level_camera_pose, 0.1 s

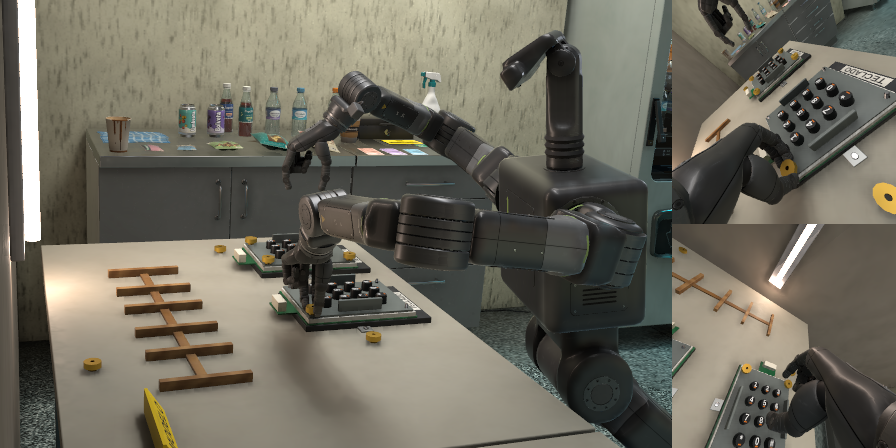R -42 381 1796, 0 100 0, -99 0 -10, 35, tips 15 12 125, 15 81 125, 6 44 74, -10 40 66, -22 40 59. L -9 526 1455, 0 100 0, 27 0 -96, 16, tips 19 -30 124, 24 -61 125, 6 -60 125, -10 -42 57, -22 -42 51. Base. Camera 568, 2 25 97, 100 -6 0
R490595699500600500401500490035t500500500i500500500m500500500r500500500l500500500 L498631614500600500527500404016t500500500i500500500m500500500r500500500l500500500 B500500500

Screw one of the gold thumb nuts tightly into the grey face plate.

Rr500500499 L498631614500600500507500400001t495467485i497518493m500514493r499499499
